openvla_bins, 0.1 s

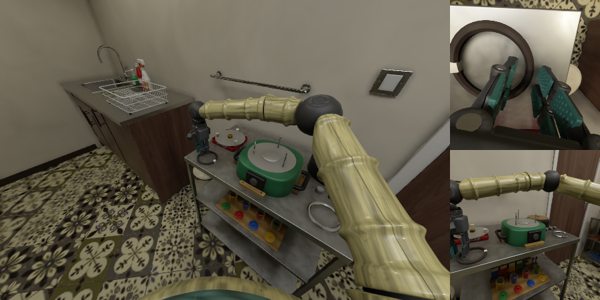R -124 1 838, 0 80 60, -60 -48 64, 32. Camera 530, 0 -80 -60

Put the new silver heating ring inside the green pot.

128 112 116 128 128 128 79
